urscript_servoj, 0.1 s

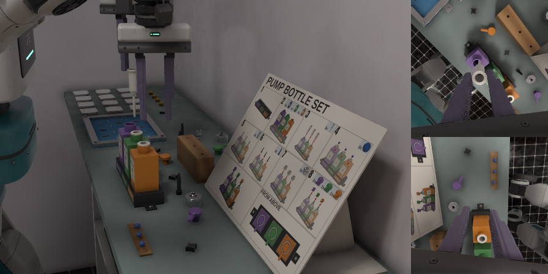R joints 130 40 -109 110 -59 88 -23, 390 -160 229, 0 0 -100, -100 5 0, 35. L joints 123 31 -92 107 -58 96 -37, 361 96 269, 1 0 -100, 91 -42 0, 26. Torso joints 328. Base. Camera 307 -1092 509, 18 93 -33, 98 -18 2
servoj([2.2725, 0.6899, -1.9056, 1.9193, -1.0285, 1.5297, -0.3983]) # right
rq_move(185) # right
servoj([2.1553, 0.5370, -1.5970, 1.8736, -1.0156, 1.6802, -0.6477]) # left
rq_move(203) # left
set_torso([0.328])
set_base([0.000, 0.000, 0.0000])

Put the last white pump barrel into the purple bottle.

servoj([2.1500, 0.5370, -1.5930, 1.9071, -1.0097, 1.6624, -0.6179]) # left
rq_move(215) # left
set_base([0.000, 0.000, -0.0001])
